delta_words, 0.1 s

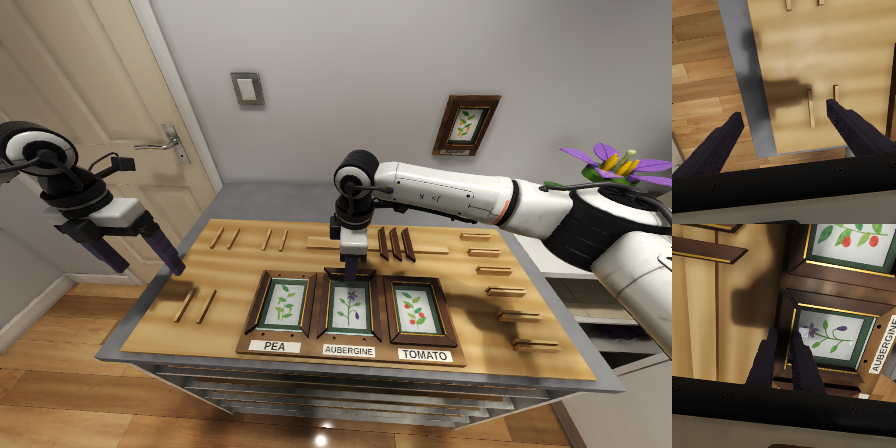R 34 441 310, 0 100 0, -5 0 -100, 19. L -393 387 284, 1 100 0, 100 -1 -5, 116. Base. Head 3 43. Camera 501, 0 68 73, 100 0 0

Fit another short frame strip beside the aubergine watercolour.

R down 6 tipaway 0 close 11 L right 0 B500500500
